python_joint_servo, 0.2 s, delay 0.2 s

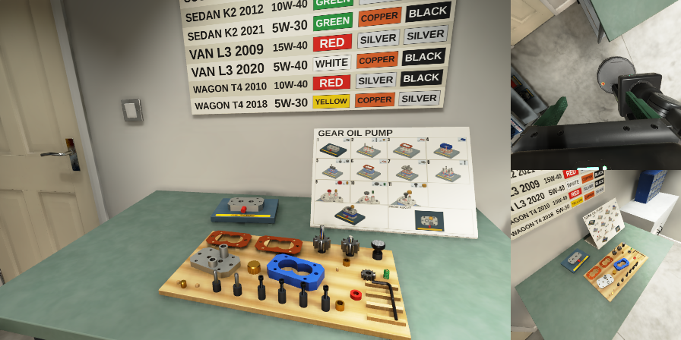R joints -69 1 84 0 95 69, 233 280 441, 0 0 -100, 0 -100 0, 110. Torso joints 529. Base. Camera 390 -614 410, 73 62 -28, 63 -77 -5
arm.servo_j([-1.210, 0.018, 1.458, -0.001, 1.666, 1.209])
arm.gripper.move(0.110)
torso.move(0.529)
base.move(0.000, 0.000, 0.000)

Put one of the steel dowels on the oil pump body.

base.move(0.050, -0.063, 0.077)
